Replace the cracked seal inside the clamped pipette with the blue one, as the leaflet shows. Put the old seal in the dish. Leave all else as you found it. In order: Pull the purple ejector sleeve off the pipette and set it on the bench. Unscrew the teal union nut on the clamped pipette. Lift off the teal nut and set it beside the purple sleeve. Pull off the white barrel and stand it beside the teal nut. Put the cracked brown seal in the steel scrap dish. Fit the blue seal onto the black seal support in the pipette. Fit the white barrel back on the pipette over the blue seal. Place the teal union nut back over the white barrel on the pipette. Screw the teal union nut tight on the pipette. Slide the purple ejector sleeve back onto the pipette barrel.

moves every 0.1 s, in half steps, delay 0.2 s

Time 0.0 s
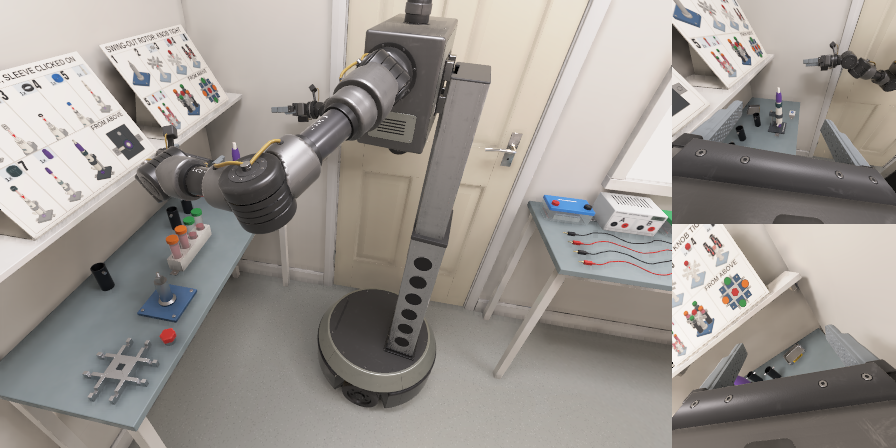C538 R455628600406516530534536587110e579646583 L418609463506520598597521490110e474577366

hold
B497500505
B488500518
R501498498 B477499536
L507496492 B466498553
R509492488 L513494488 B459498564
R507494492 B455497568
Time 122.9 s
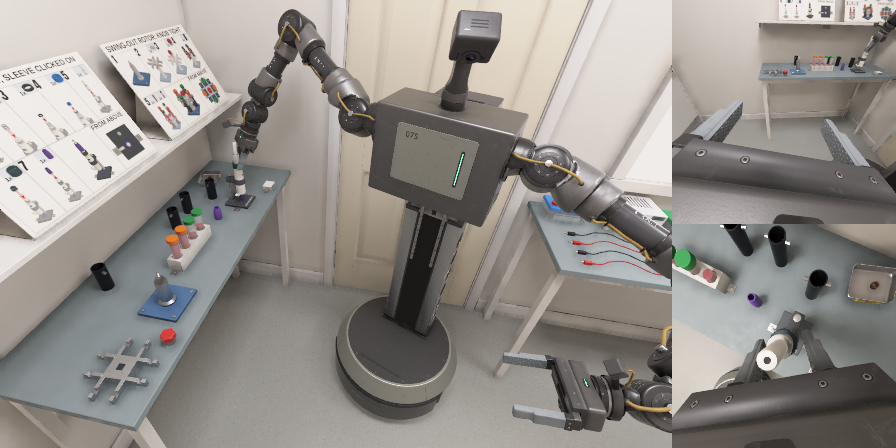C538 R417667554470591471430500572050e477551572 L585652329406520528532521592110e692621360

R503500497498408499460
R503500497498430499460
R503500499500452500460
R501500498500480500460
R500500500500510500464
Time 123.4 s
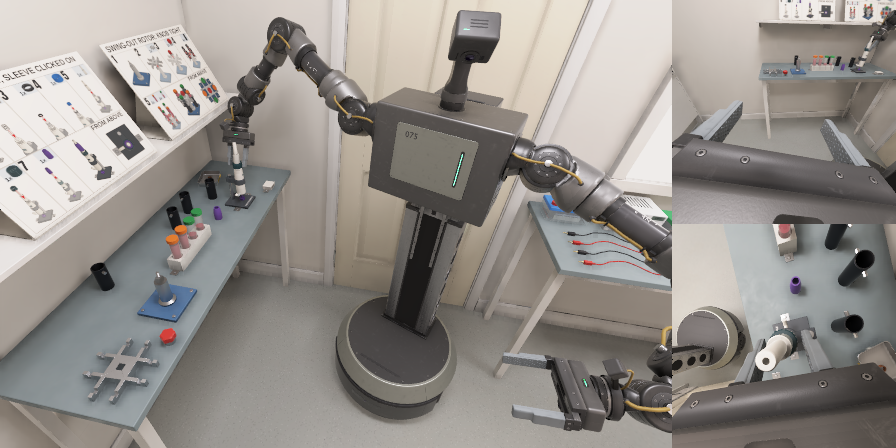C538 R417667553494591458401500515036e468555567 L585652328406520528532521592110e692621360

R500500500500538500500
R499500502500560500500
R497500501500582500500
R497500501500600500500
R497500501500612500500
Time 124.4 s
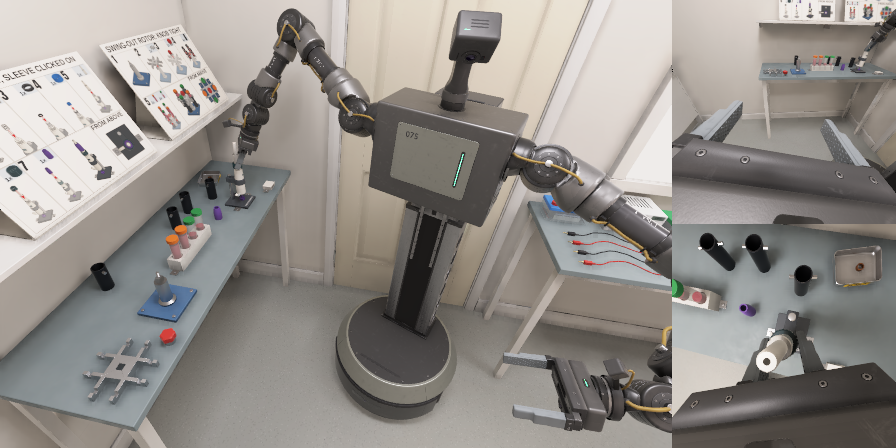C538 R417667554458591500500500600035e475550569 L585652328406520528532521592110e692621360

R501500503500614500500
R501500503500618500500
R502500501502622501500
R502500501502620501500e439546454
R502500501500612500500
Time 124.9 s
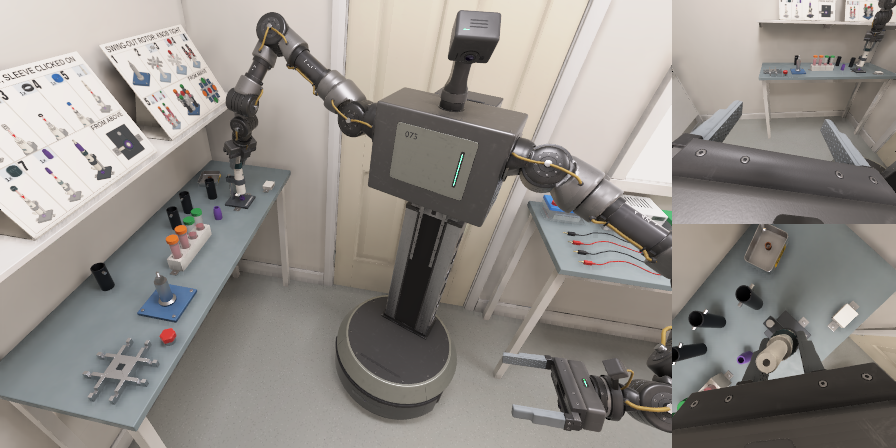C538 R417667555478591536585500552035e458554555 L585652328406520528532521592110e692621360

R502500501500596500500
R503500497500580500500
R503500499500558500500e479516477
R501500498500542500500
Re491498484
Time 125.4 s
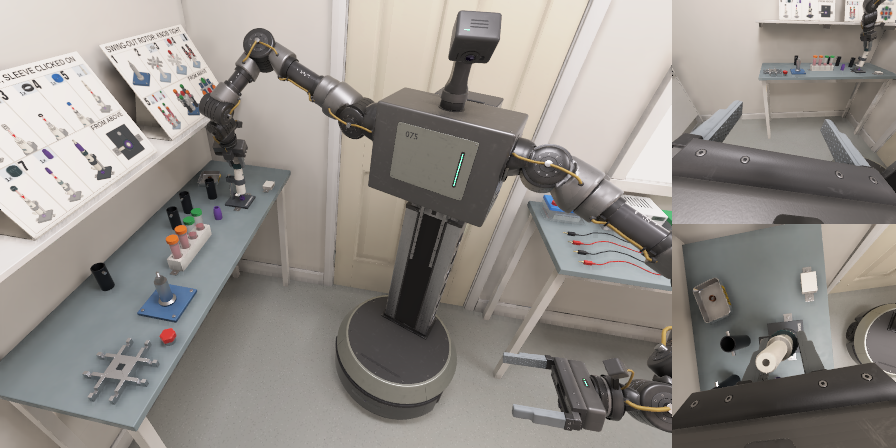C538 R417667555509590542598500480036e450563549 L585652329406520528532521592110e692621360

hold
hold
hold
R501500498500504500516
hold
hold
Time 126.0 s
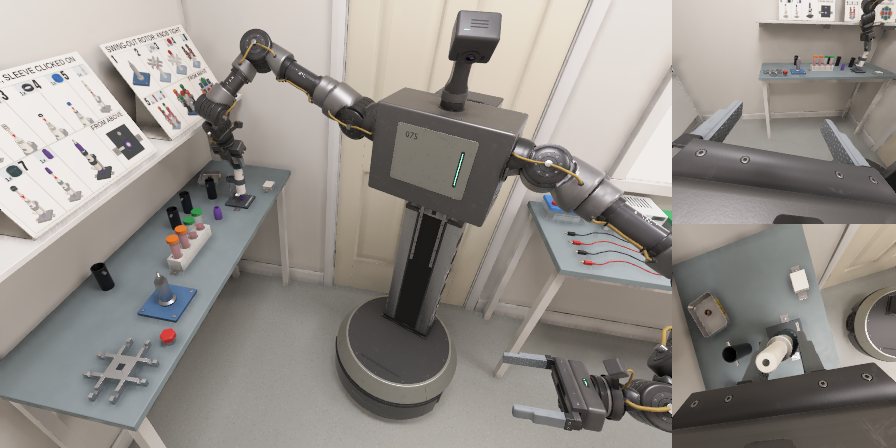C538 R417667555512590541596500472035e449562547 L585652329406520528532521592110e692621360

hold
R500500500
hold
R500500500498494499500
R500500500498480499500
R500498500500462500500
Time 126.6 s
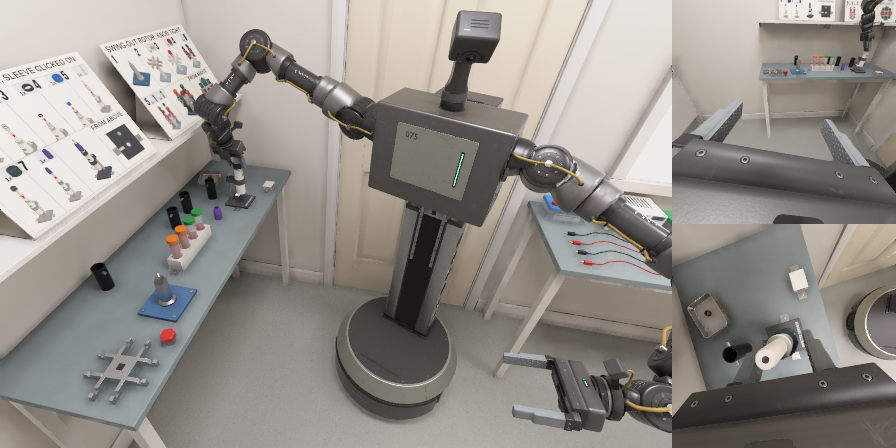C538 R417667555512590541596500471051e449563547 L585652328406520528532521592110e692621360

R499498497500444500500
R499496497500428500500
R499498497500418500500
R501496496499418502500
R507494492500424500500
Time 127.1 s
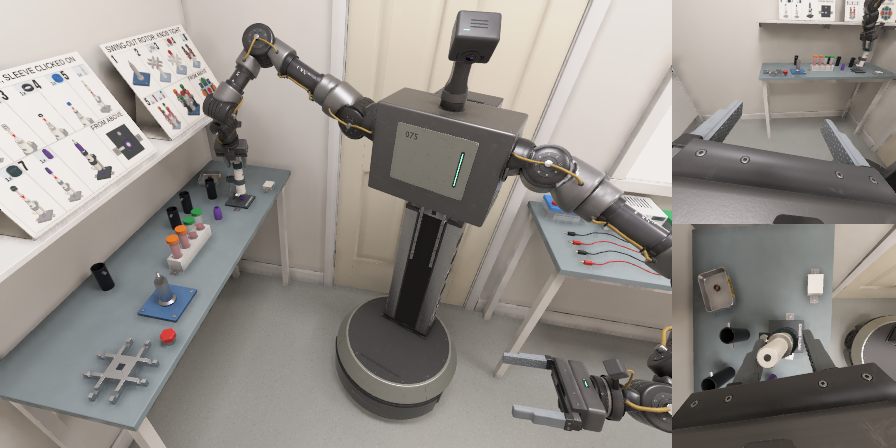C538 R417667554494591542599499516051e454556549 L585652328406520528532521592110e692621360

R510492491500436500500
R510494491500448500500
R510496491500460500500
R513498488500470500500
R517508479498476499500
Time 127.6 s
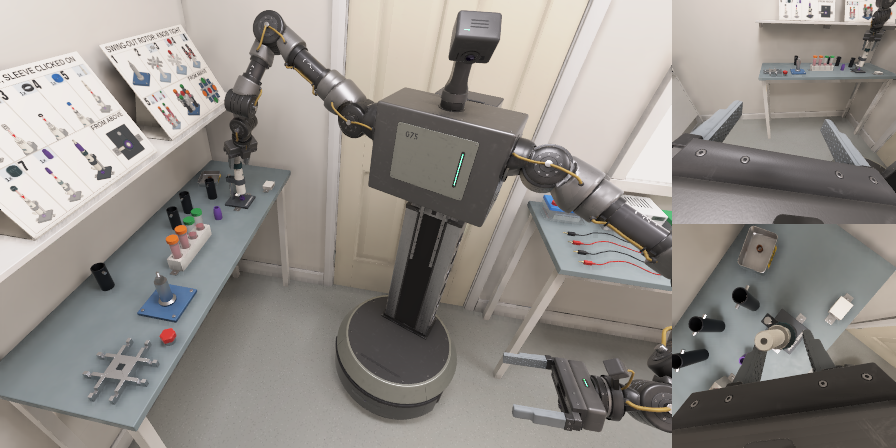C538 R419665552470590531572500570051e461549555 L585652328406520529532521592110e692621360

R522526461498476499500
R517550442500472500500
R500570429500466500500
R476582424500462500496
R452580431500460500500
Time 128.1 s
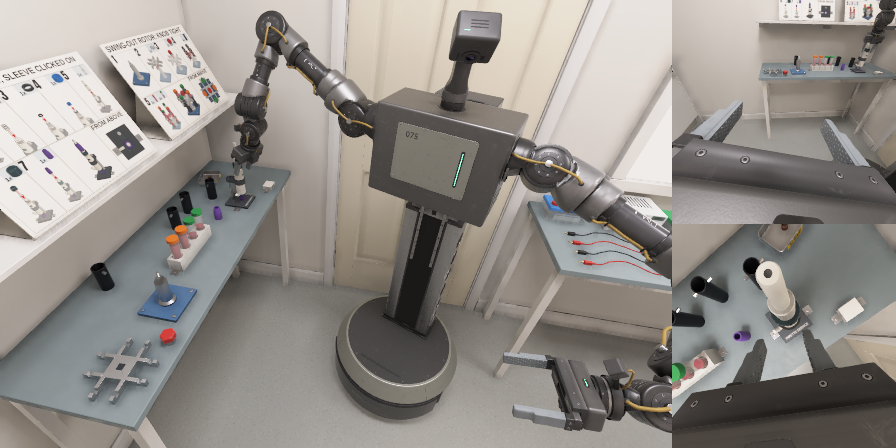C538 R423672543465591523555500584051e457557556 L585652328406520528532521592110e692621360

R440574440500462500500
R438560451500466500500
R446546463500472500500
R461534474499480502500
R477522482497488501500
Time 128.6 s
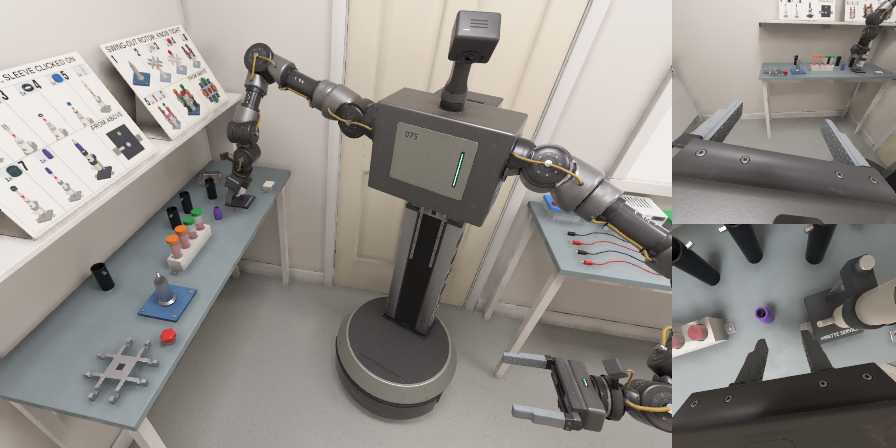C538 R411690527460591511525499597047e449578556 L585652329406520528532521592110e692621360

R490510492
R497500497500498500500
hold
hold
hold
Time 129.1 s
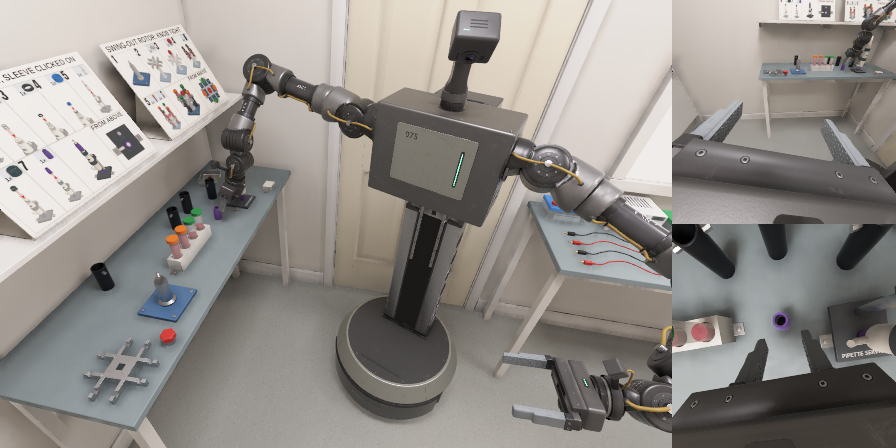C538 R406694524459591508517500598047e448582557 L585652328406520528532521592110e692621360

R486520503
R472540506
R465552506
R467546506
R476534506
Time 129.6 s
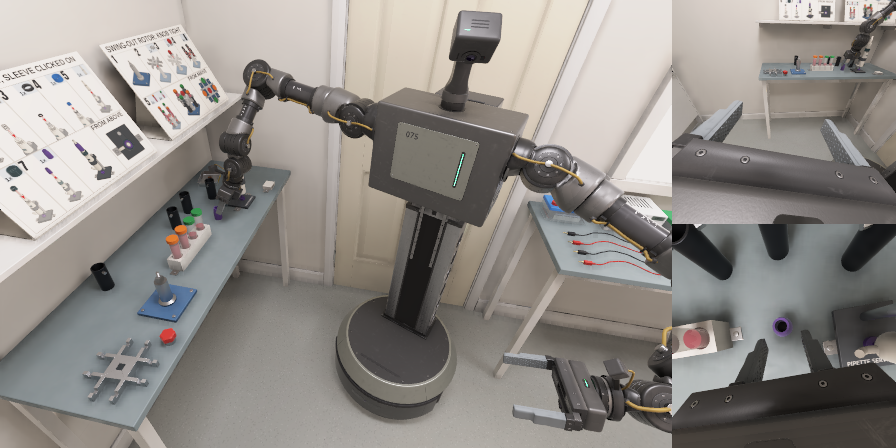C538 R402701525459591508517500598047e447589557 L585652328406520528532521592110e692621360

R486520503499500502500
R494510500
hold
hold
R499500502500500500460
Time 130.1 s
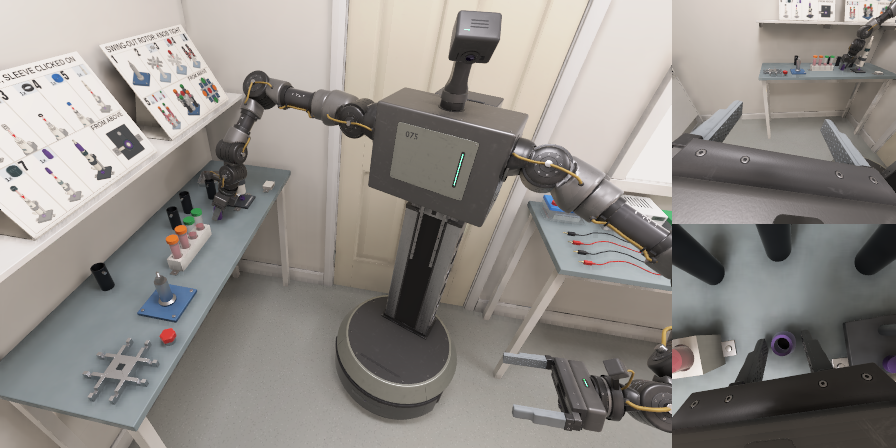C538 R398706525458591507517500598047e447595556 L585652328406520528532521592110e692621360

R499498502500500500460
R500498500500500500460
R501500498500500500460
R501500498500500500471
R500500500
hold
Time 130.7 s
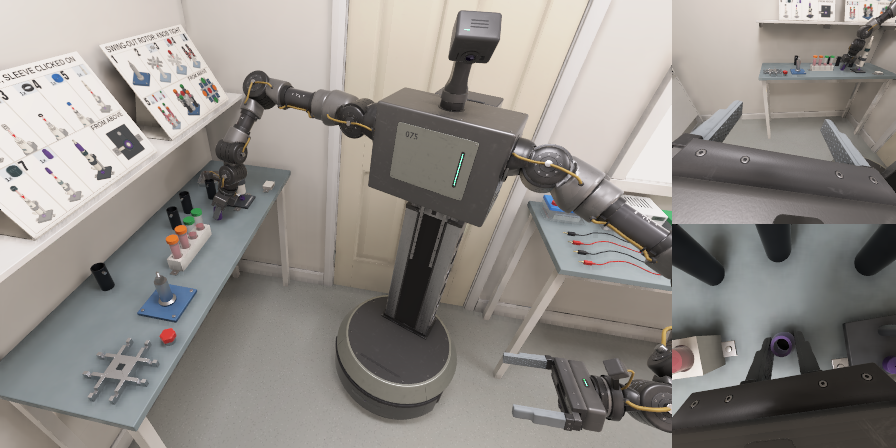C538 R398706525458591507517500598029e447595556 L585652328406520528532521592110e692621360

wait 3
R500482500
R503460499
R506432496500502500500
R511410494500504500500
R517396496500506500500
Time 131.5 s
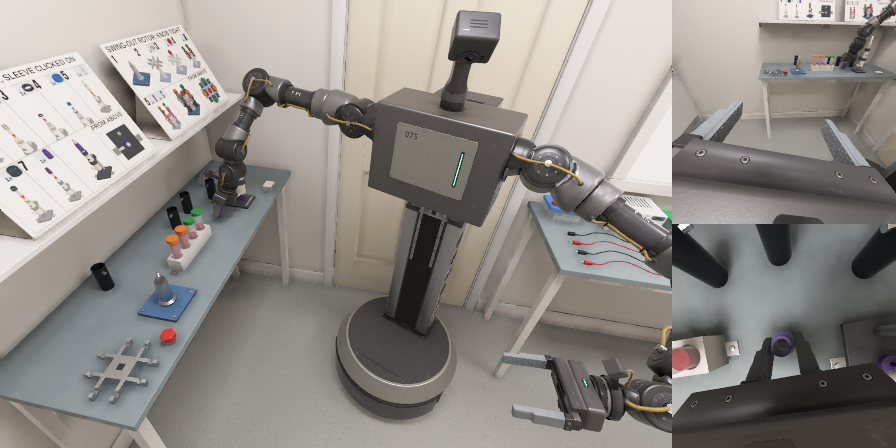C538 R398701525458591507517500598029e447588557 L585652329406520528532521592110e692621360

R522388498500506500500
R527386502
R530386510501504498500
R532388521501506498500
R532392532500506500500
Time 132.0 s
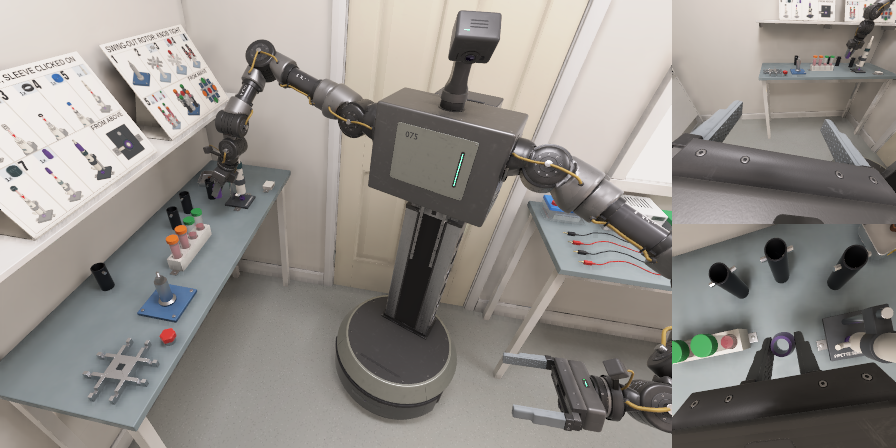C538 R404674525458590509521500598029e455563557 L585652328406520528532521592110e692621360

R532398545500506500500
R531404558
R528414569499504497500
R526424579500506500500
R523444578500506500500
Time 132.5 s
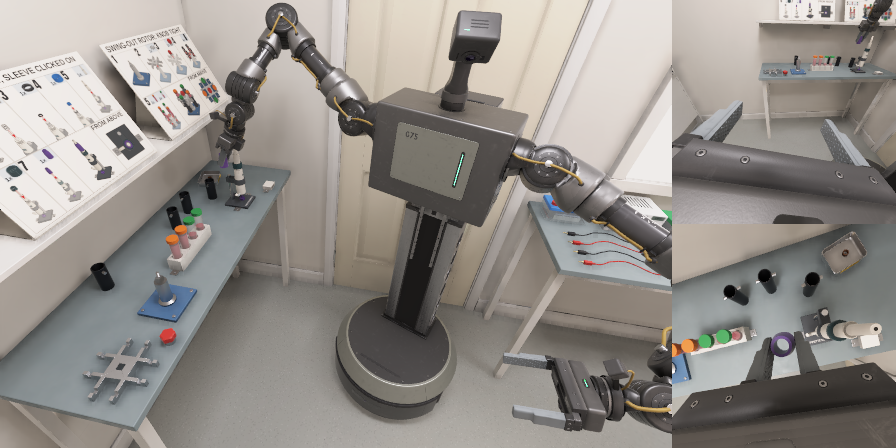C538 R412647536459590511526500597029e475541562 L585652328406520529532521592110e692621360

R517462571
R509486553
R505502536500502500500
R502508518
hold
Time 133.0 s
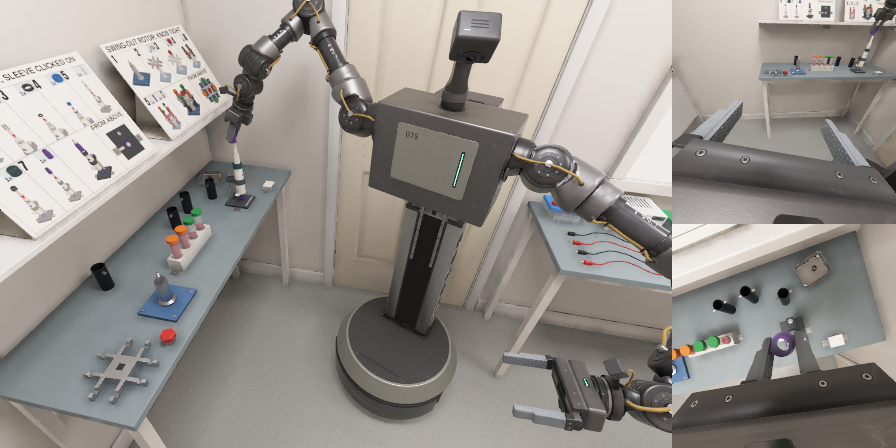C538 R417637553459591512529500596029e489537568 L585652329406520529532521592110e692621360

hold
hold
hold
hold
hold
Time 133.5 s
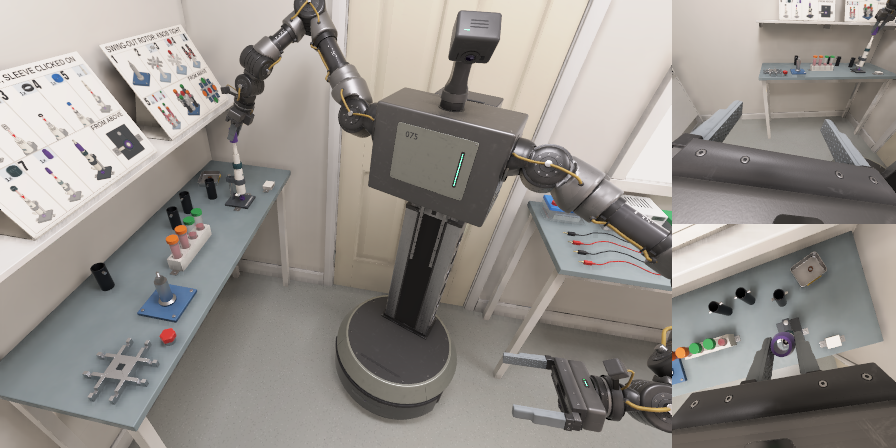C538 R417638554459591512529500596029e489537569 L585652328406520528532521592110e692621360

R500522500
R500542500
R500556500
R499554502
R500548500
R500540500
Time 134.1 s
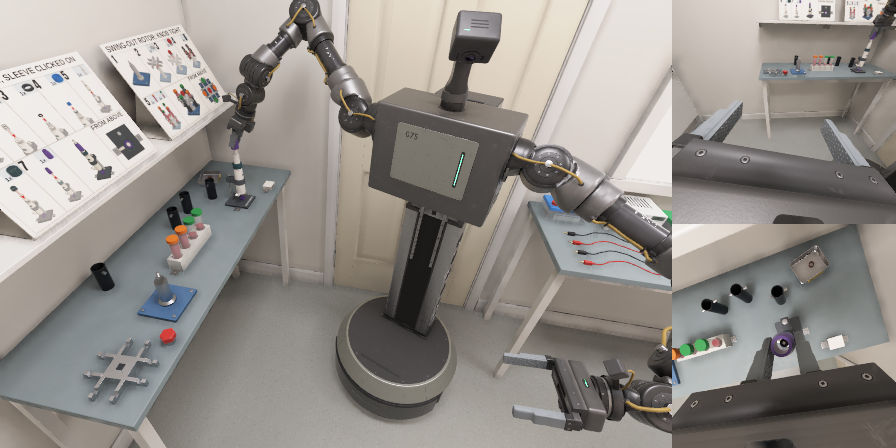C538 R416647554460591512529500596029e484543571 L585652328406520528532521592110e692621360

R502534501
R500530500
R500520500
hold
hold
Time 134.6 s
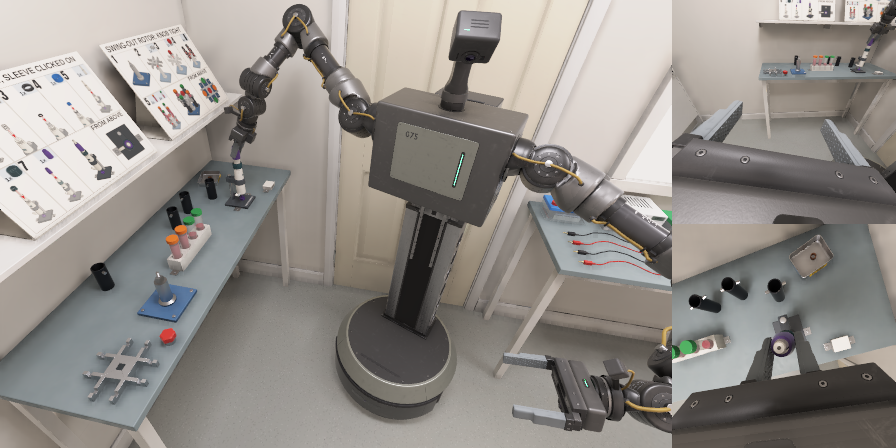C538 R416656554459591512529500596029e480548572 L585652328406520528532521592110e692621360

hold
hold
hold
R500506500
R500514500
